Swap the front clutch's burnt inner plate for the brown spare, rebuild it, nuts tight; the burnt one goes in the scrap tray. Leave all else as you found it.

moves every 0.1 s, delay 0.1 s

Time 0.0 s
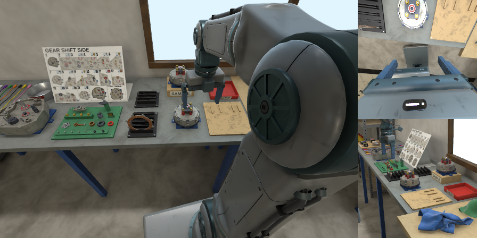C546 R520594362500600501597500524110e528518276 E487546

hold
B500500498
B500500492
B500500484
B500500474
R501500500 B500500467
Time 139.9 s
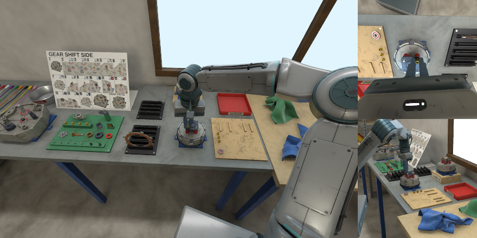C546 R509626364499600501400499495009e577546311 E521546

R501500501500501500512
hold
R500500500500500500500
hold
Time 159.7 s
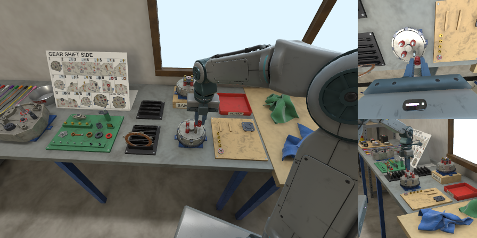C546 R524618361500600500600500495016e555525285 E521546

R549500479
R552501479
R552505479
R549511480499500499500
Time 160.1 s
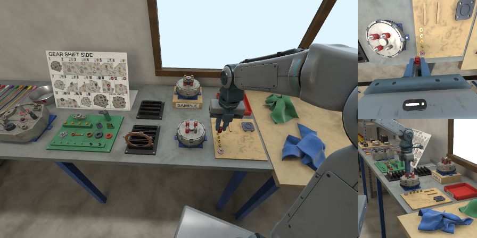C546 R546619352499600501600501495016e555521273 E521546

R538526484
R525540490e517505511
R512548495e522509522
R504547498
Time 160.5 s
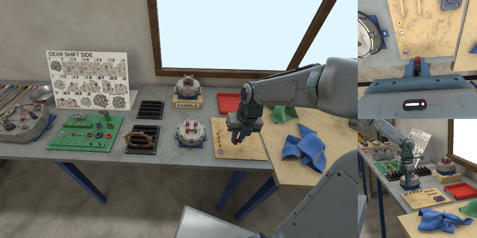C546 R558635347500600500600500495016e561523277 E521546

R499537500
R499524500
R500511500
hold
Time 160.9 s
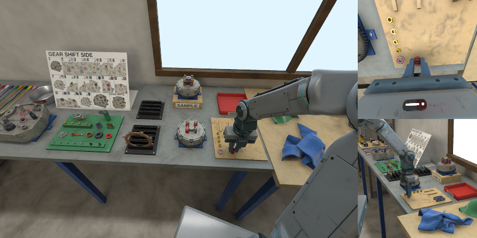C546 R558646347500600500600500495016e565526284 E521546

hold
R500501500
R500501500500500500510
hold
R500500500
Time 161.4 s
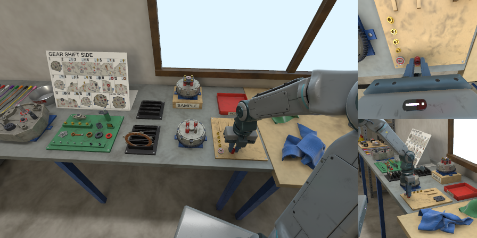C546 R558646347500600500600500495026e565526284 E521546

hold
R500497500
R500488500
R500476500
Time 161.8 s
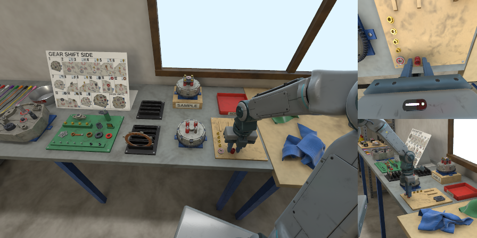C546 R558645347500600500600500495026e565525283 E521546

R499462500
R495453502
R482458506
R467469512
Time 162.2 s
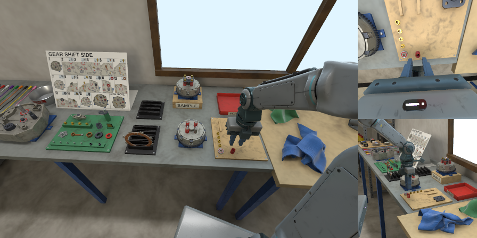C546 R556628348500600500600500495026e558521273 E521546

R455484516
R449494517
R446499518
R446500519
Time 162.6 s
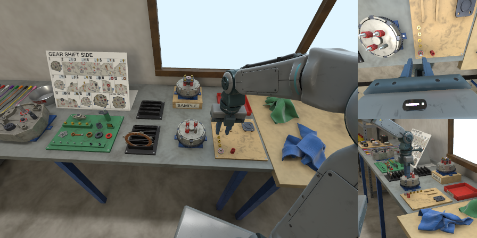C546 R536622354500600500600500495026e556523280 E521546

R447501518
R450501517
R460500514e494511525
R472500510e496508517
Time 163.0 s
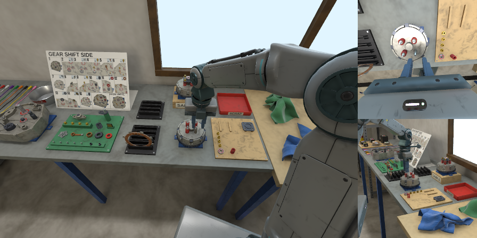C546 R514622362500600499600500495026e553528293 E521546

R486500505e498504508
Re499501502
hold
hold
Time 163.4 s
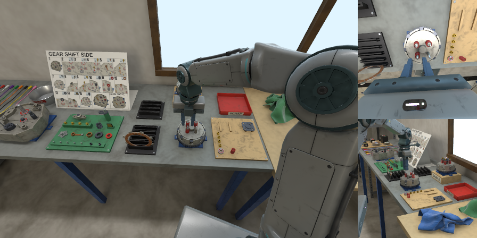C546 R509622364500600500600500495026e552529295 E521546

R500505500
R500511500
R500516499
R500516499
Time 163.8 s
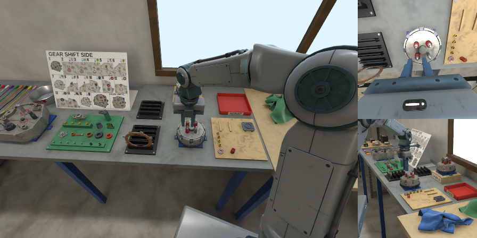C546 R509625364500600500600500495026e552530297 E521546

R500515500
R500513500501500500500
hold
hold
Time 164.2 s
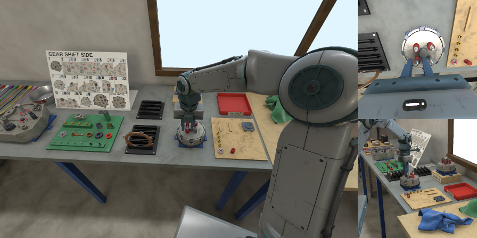C546 R509631363500600500600500495026e552531298 E521546

R501500500
R501500500500500500474
R500500500
hold
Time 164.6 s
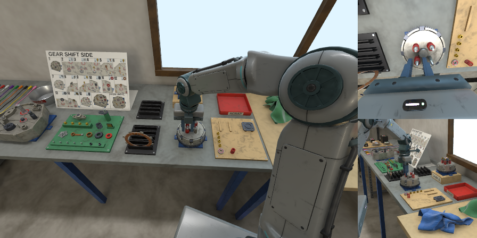C546 R509631364500600501600500495016e552531299 E521546

hold
hold
hold
R500490500
R500479500
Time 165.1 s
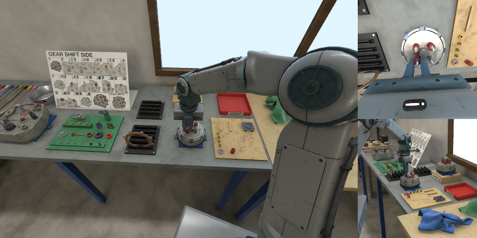C546 R509630363500600500600500495016e552531298 E521546

R500472500
R501472500
R506480499
R513490497
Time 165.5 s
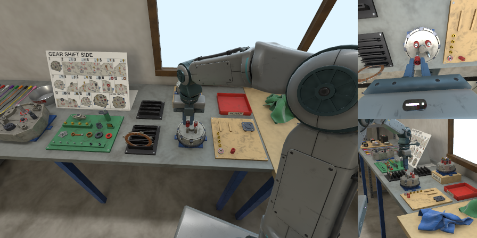C546 R510619364500600501600500495016e552528293 E521546

R526497495
R540499492
R549500491e513492479
R552500490499501500500
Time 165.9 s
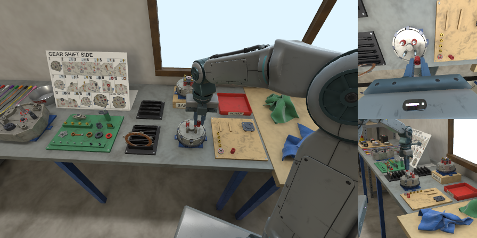C546 R525618361500600501600500495016e555525285 E521546

R553500490
R552501490
R551507490
R547515491
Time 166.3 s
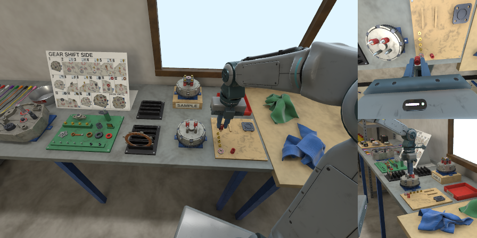C546 R548620356500600500600500494016e559523278 E521546

R535529493
R521542496
R509547498
R502545499
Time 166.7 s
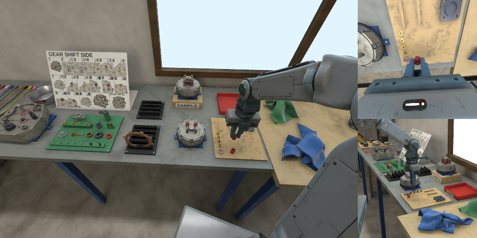C546 R558636354500600499600500494016e565526283 E521546

R500534500
R500521500
R500509500
hold
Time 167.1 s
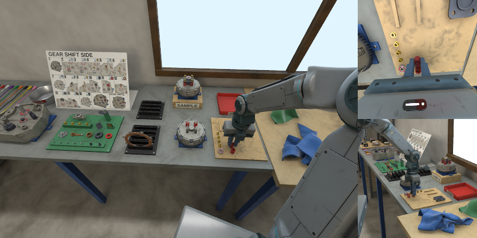C546 R558646354500600500600500494016e567529289 E521546

hold
hold
R499500500500500500510
hold
hold
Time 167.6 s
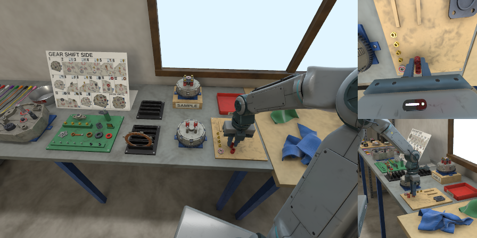C546 R558646354500600500600500495026e567529289 E521546

hold
R501498500
R500490500
R500480500
R500466500e494491480
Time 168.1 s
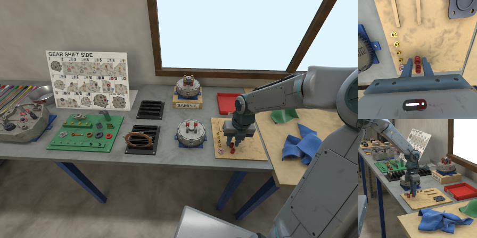C546 R558643354500600500600500494026e566527286 E521546

R498457501
R489459505
R477467510
R466479516
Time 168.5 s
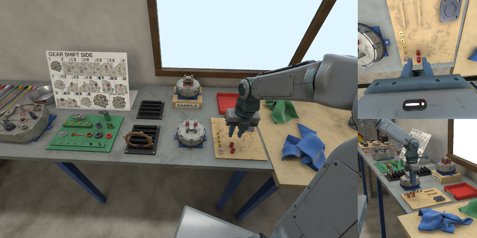C546 R555626356500600500600500494026e561524280 E521546

R458489520
R454497522
R453500521
R454500520
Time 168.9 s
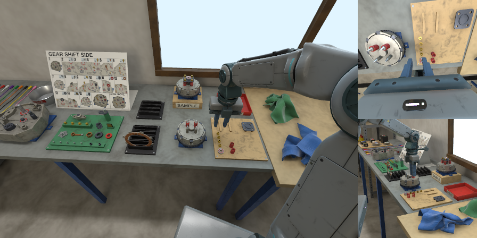C546 R537622364500600500600500494026e559527289 E521546

R457500520
R466501516
R477500511
R489500505
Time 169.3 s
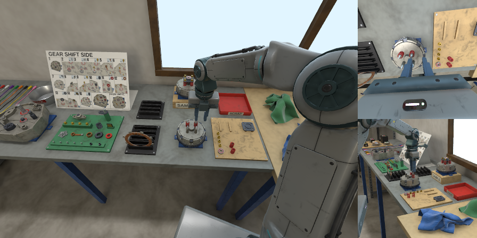C546 R520622371500600500600500494026e555531298 E521546

hold
hold
hold
R500505500
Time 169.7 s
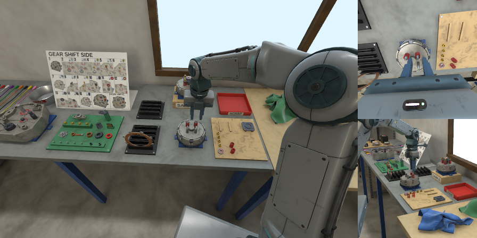C546 R519622372500600500600500494026e555531299 E521546

R500511500e504503504
R501515500e505504506
R501516500
R500515499
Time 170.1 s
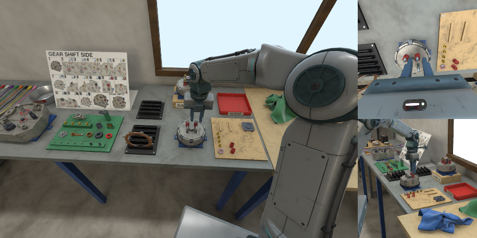C546 R519627372500600500600500494026e556533301 E521546

R500513499
R500507500501500500500
hold
hold
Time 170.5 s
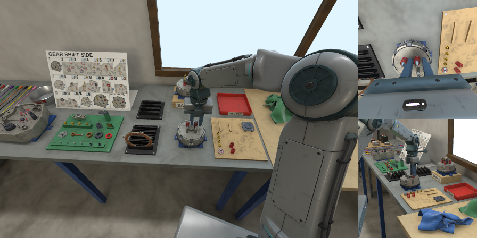C546 R519632372500600500600500494026e556534302 E521546

hold
R501500500500500500474
hold
hold
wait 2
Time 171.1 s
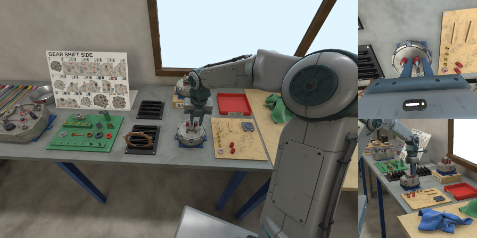C546 R519632372500600501600500494016e556534302 E521546

hold
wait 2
R500489500
R500479500
R500472499
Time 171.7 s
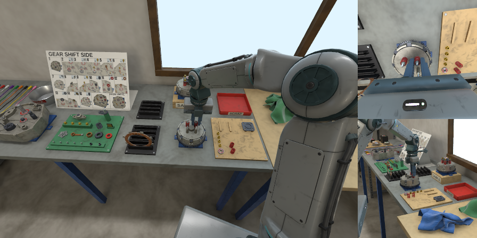C546 R519629372500600501600500494016e556533300 E521546

R501472500
R505480498
R513490496
R528497493
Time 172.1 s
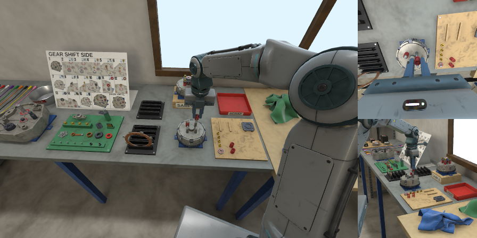C546 R520619372500600501600500494016e556530296 E521546

R542499489
R550500486
R552501485
R552505486
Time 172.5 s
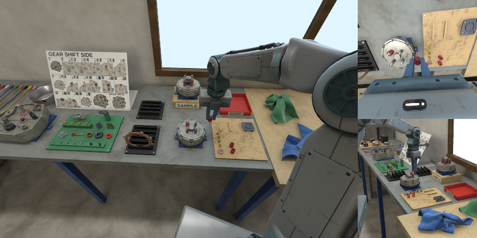C546 R538619367500600501600500494016e560526287 E521546

R550512487
R538527490e516503500
R524541493
R511548497
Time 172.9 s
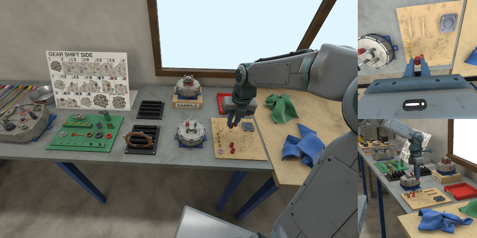C546 R557627362500600501600500494016e566527286 E521546

R503547499
R500536500
R500523500
R500510500
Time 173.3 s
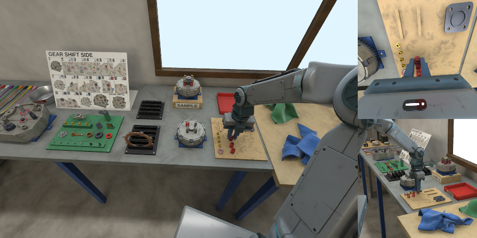C546 R559645361500600500600500495016e570531293 E521546

R499503500
hold
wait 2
R500500500499499500510
hold
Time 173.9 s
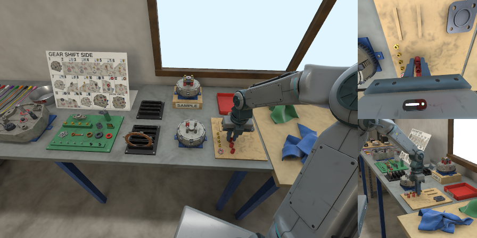C546 R559646362500600501600500495018e570532294 E521546

R500500500500500500500
hold
R500498500
R500488500
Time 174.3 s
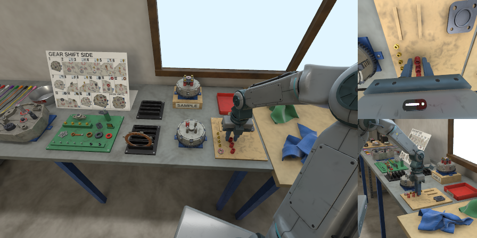C546 R559646361500600500600500495026e570532294 E521546

R499476500
R499462500
R496454501
R482458504
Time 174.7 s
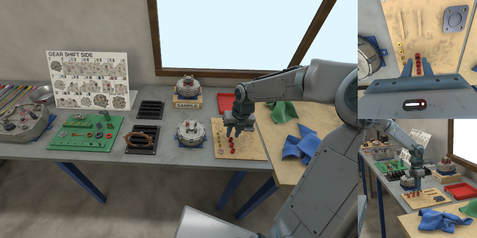C546 R558634361501600500600500495026e566527286 E521546

R467469508
R454483511
R449493512
R446499512e492508520
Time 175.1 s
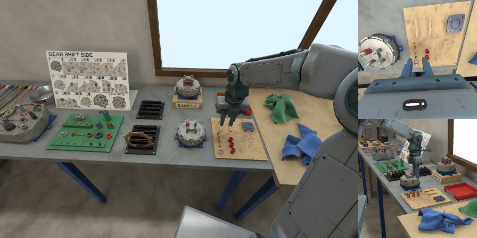C546 R543622365501600500600499495026e560527288 E521546

R446501512
R447501512
R449500512
R459500510501500501500
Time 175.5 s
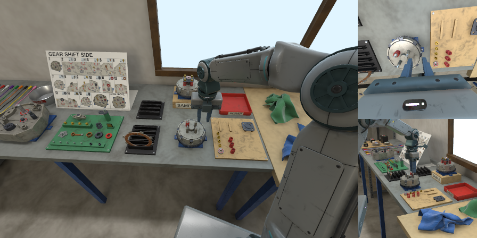C546 R520622370501600500600499495026e555531298 E521546

R472500507
R486500503
hold
hold
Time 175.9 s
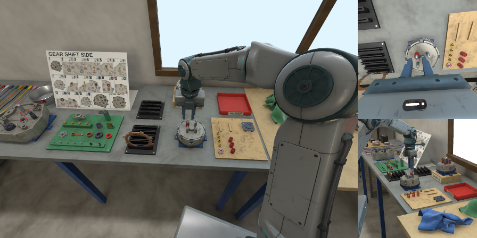C546 R509622373500600501600500495026e552533301 E521546

hold
R500505500
R500511500
R500515500
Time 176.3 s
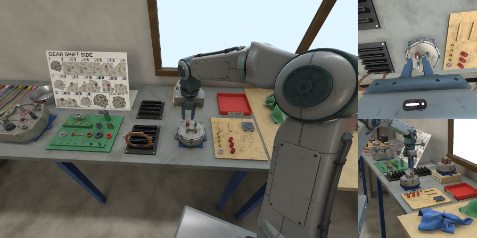C546 R509624373500600501600500495026e552533302 E521546

R500516500
R500515500
R501513499
R500507500
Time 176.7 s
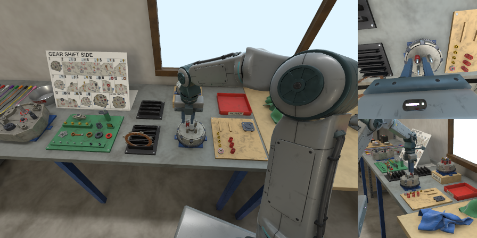C546 R509630373500600501600500495026e552535305 E521546

R500502500
hold
R500500500499500500474
hold
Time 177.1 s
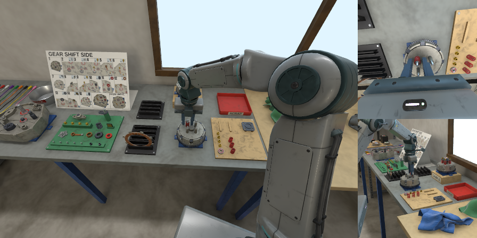C546 R509631373500600501600500495026e552535305 E521546

R500500500500500500500
hold
hold
hold
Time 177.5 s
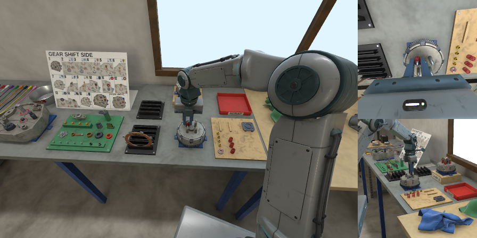C546 R509631373500600500600500495016e552535305 E521546

R500490500
R500479500
R500472500
R502472499
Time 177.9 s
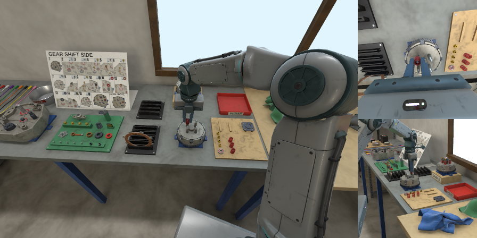C546 R509624373500600500600500495016e552533302 E521546

R506480499
R512490499
R526497499
R540499497e517494487
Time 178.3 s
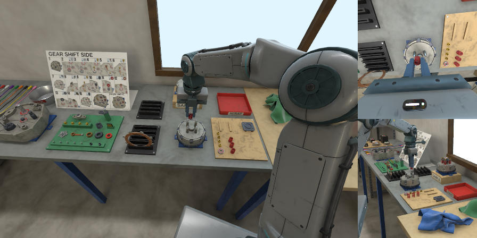C546 R515618372500600500600500495016e554531298 E521546

R550500495
R553500495
R552500496
R553501496
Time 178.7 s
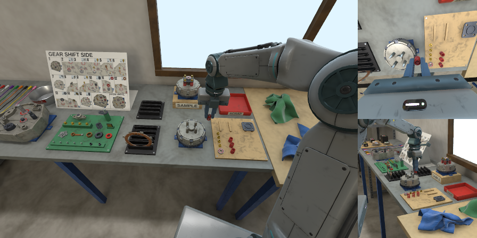C546 R537618371500600500600500495016e561528291 E521546

R552507495
R547515496
R534529498
R521542498
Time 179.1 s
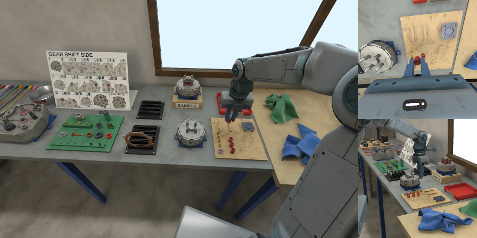C546 R557625369500600500600500495016e567529290 E521546

R509547499500500499500e513513519
R502544500
R500534500
R500521500
